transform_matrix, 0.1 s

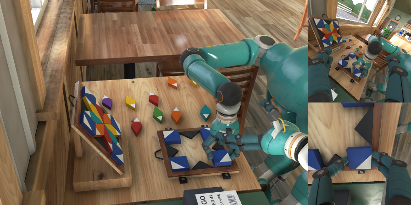R 438 95 39, 0 0 -100, -98 19 0, 53, tips 0 -35 145, 12 35 146, -12 35 146. L 490 251 298, 20 -96 -21, -90 -26 35, 126, tips 0 75 145, 12 -74 147, -12 -74 147. Base. Camera 925 829 801, -27 -79 -55, -95 32 1
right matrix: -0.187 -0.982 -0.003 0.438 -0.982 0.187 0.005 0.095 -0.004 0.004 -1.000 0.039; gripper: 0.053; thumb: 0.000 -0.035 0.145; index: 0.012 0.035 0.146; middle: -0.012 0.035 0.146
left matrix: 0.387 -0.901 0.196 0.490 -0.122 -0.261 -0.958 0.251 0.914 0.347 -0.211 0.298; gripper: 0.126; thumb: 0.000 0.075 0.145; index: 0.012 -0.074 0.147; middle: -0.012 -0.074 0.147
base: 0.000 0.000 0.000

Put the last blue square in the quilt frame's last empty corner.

right matrix: -0.185 -0.983 -0.003 0.438 -0.983 0.185 0.004 0.096 -0.004 0.003 -1.000 0.034; gripper: 0.038; thumb: 0.000 -0.026 0.144; index: 0.012 0.028 0.146; middle: -0.012 0.028 0.146
